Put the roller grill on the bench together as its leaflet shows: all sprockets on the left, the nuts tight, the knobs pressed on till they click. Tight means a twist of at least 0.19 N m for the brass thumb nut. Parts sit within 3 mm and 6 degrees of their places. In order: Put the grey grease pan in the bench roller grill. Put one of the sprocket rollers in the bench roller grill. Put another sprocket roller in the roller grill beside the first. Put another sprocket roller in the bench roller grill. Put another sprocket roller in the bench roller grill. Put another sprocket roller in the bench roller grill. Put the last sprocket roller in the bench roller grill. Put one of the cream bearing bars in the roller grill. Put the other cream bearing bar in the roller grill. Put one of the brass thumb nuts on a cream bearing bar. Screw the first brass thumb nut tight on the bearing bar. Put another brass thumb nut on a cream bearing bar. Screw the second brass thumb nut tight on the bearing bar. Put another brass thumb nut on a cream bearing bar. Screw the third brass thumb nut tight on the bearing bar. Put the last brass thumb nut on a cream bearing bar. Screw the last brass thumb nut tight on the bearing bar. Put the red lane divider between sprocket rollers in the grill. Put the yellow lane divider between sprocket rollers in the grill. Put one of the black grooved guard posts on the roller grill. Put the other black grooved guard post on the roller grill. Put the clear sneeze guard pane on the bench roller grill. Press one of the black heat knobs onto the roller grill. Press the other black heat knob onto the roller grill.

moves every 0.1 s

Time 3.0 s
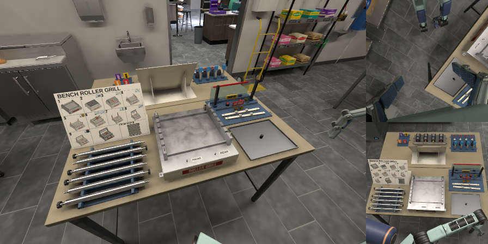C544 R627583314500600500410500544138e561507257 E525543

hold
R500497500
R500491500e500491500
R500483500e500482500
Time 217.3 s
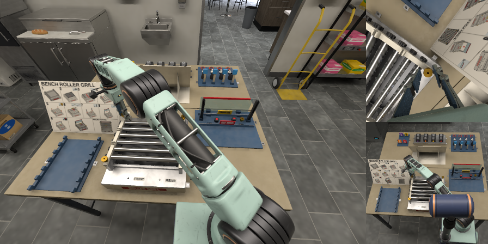C551 R425644387500600500417500556038e481558321 E503550

R500500500500440500500
R500500500500441500500
R500500500500440500500
R500500500500440500500
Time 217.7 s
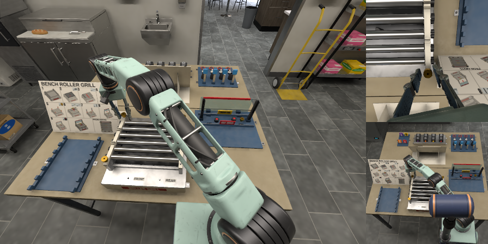C551 R425644387500600500402500481038e483558323 E503550

R500500500500441500500
R500500500500440500500
R500500500500441501500
R499499500500441501500
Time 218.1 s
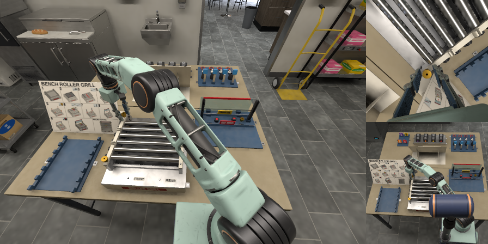C551 R425644387500600500452500412038e486559325 E503550

R500499500500440500500
R499500500501440500500
R500500500501439500500
R500499500500439500500
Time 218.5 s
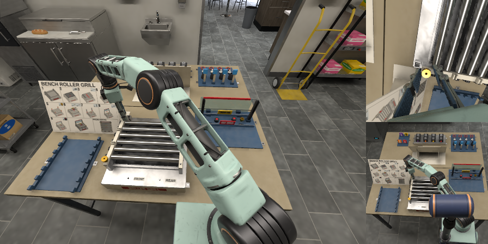C551 R425644387500600501539500408038e488559327 E503550

R500500500500440500500
R500501500500440500500
R500500500500440500500
R500499500500440500500
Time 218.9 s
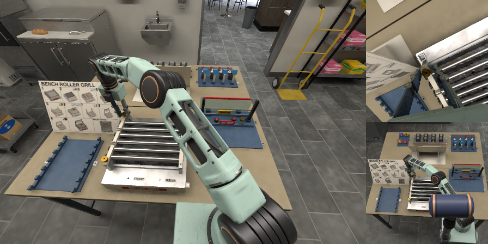C551 R425644387500600500599500484038e489561329 E503550

R500500500500441501500
R499500500500444501500
R500500500501466500500
R500500500501488500500
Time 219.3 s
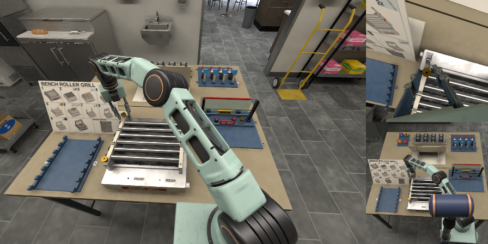C551 R425644387500600500588500547038e491562330 E503550

R500500500500498500500
hold
hold
R500500499500500500480
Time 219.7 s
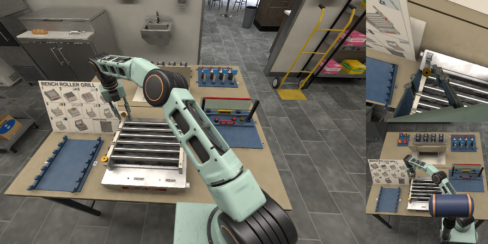C551 R425644387500600500588500547038e491562331 E503550

hold
hold
hold
hold
hold
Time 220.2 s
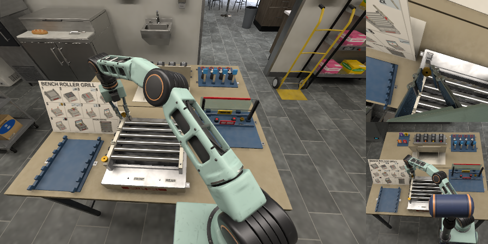C551 R425644387500600500588500547024e491562331 E503550

R500500501500505500500
R500500501500525500490
R500500500500547500500
R500500501500557500500
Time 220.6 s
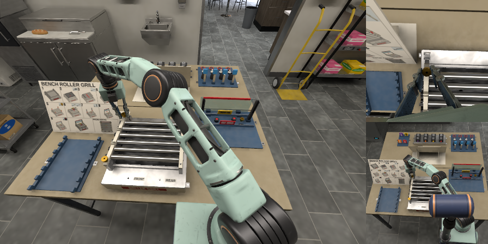C551 R425644387500600500599500512024e490561330 E503550

R501500501499559500500
R501501501499561500500
R502501500500560499500
R502501500500560499500
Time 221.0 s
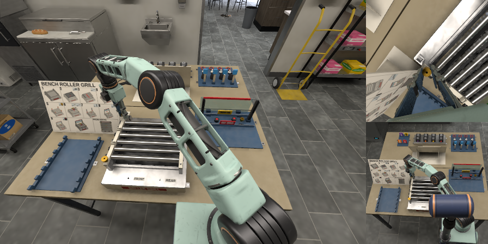C551 R424644387499600500573501431024e488560328 E503550

R503501500499561499500
R503501500499560499500
R504501499499560499500
R504501499499559499500
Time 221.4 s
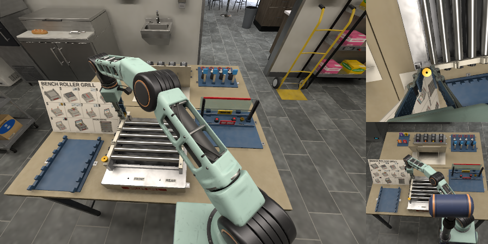C551 R424644387499600501491501400024e486559325 E503550

R504501498499560499500
R503502498499560499500
R503502498499560499500
R502502499499559499500
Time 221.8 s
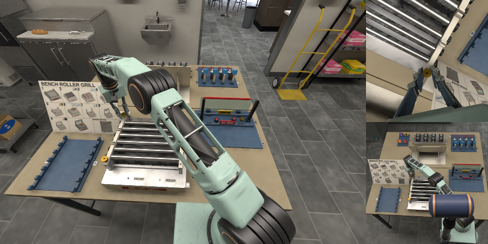C551 R424644388500600501416500445023e484558323 E503550

R502502499499560500500e498500499
R502502499499560500500
R502502499499560500500
R502502499499559499500
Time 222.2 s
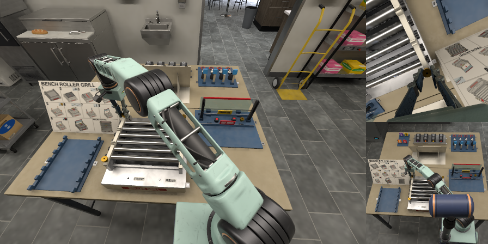C551 R424644387499600501405499532023e482558322 E503550

R502502499499559499500
R503502499499561499500
R503502499499560499500
R503502499499560499500
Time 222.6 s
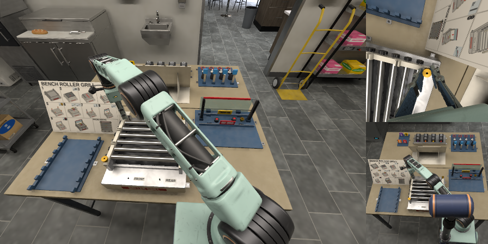C551 R424644388499600501465499594023e480559320 E503550

R503502498499556499515
R503502498499535499500
R501501499499512500500
R500501500500502500500
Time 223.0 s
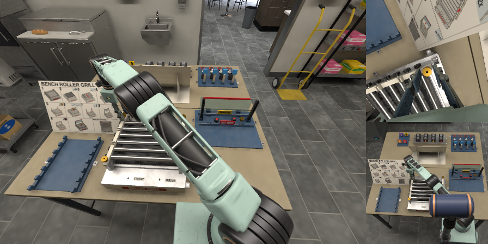C551 R425644387500600500518500598038e478559319 E503550

hold
hold
hold
R500501500500475500500
